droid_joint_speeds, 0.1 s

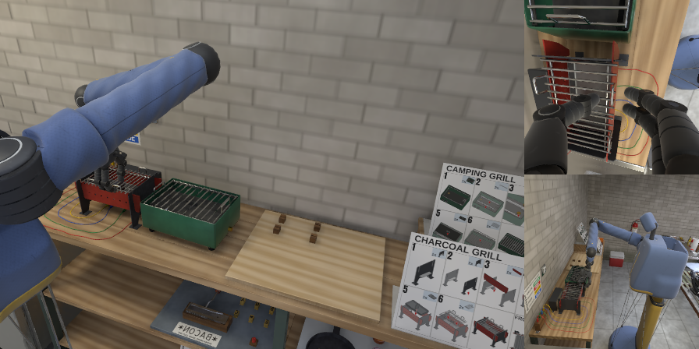R joints 104 7 -109 116 -69 -6 10, 618 134 196, 20 5 -98, -97 -12 -20, 40, tips 0 -32 177, 15 30 178, -15 30 178. Torso joints 851. Base. Camera -261 -894 932, 80 37 -48, 44 -90 5

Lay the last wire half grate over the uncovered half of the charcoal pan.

[0.30, 0.02, 0.16, 0.26, -0.10, 0.09, 0.25, 0.74, 0.000, 0.000, 0.000, 0.000, 0.000, 0.000, 0.000, 0.000, 0.000, -0.009, 0.000, 0.000, 0.00]
